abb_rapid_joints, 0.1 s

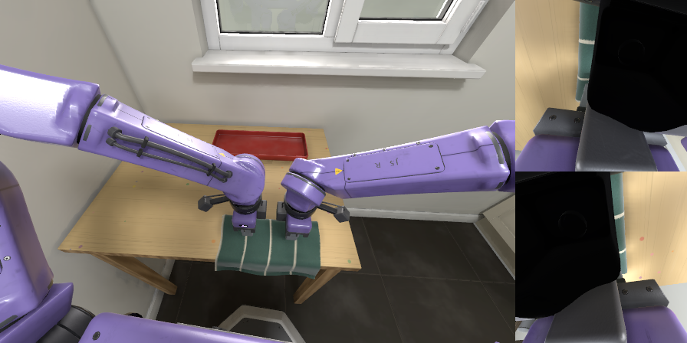R joints 136 22 54 124 103 68 148, 355 -50 50, 0 0 -100, 100 5 0, 20. L joints 147 17 45 127 -32 -58 -1, 350 65 51, 0 0 -100, -100 -5 0, 20. Torso joints 621. Base. Camera 128 10 534, 66 9 -75, 13 -99 0
T_ROB_R: MoveAbsJ [135.8,21.9,54.3,124.2,103.0,67.9,148.0], vmax, fine, tool0;
T_ROB_R: g_MoveTo 19.8;
T_ROB_L: MoveAbsJ [147.0,17.0,45.2,127.0,-32.2,-57.6,-0.8], vmax, fine, tool0;
T_ROB_L: g_MoveTo 19.8;
Set_torso [620.7];
Set_base [0.0,0.0,0.0];

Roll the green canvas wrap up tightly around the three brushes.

T_ROB_R: MoveAbsJ [135.3,21.7,53.9,124.4,102.6,67.2,148.7], vmax, fine, tool0;
T_ROB_L: MoveAbsJ [146.5,16.7,45.0,127.2,-33.1,-56.8,-0.4], vmax, fine, tool0;
Set_base [0.1,0.0,0.0];
